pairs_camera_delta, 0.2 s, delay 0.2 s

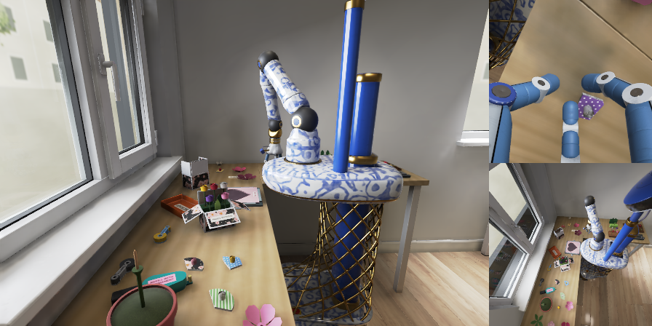R 169 34 1376, 1 97 26, -9 -26 96, 27, tips 0 -22 146, 19 11 146, -19 11 146. Base. Camera 445, -2 -97 -26

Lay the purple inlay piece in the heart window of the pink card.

position x=+39 y=+1 z=+63 rotation rx=-0.1 ry=+0.1 rz=-0.2 grip=+1 thumb thumb_x=+0 thumb_y=+0 thumb_z=+0 index index_x=+0 index_y=+0 index_z=+0 middle middle_x=+0 middle_y=+0 middle_z=+0 | base forward=+0 left=+0 turn_left=+0.0
